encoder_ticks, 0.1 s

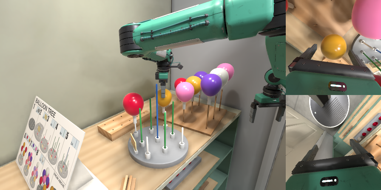R joints -36 -5 -29 137 -21 -105 45, 203 -99 121, 0 0 -100, 50 87 0, 110. L joints 77 29 -100 83 -99 73 -73, 636 150 178, 0 1 -100, -78 62 1, 110. Torso joints 883. Base. Camera -136 722 569, 80 -45 -39, -51 -86 -5
1642,1987,1724,3605,1808,852,2566,110,2929,2380,908,2987,917,2877,1220,110,883,0,0,2048

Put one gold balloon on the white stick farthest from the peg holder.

1642,1987,1724,3605,1808,853,2566,110,2907,2371,902,2967,903,2856,1215,110,883,0,0,2048
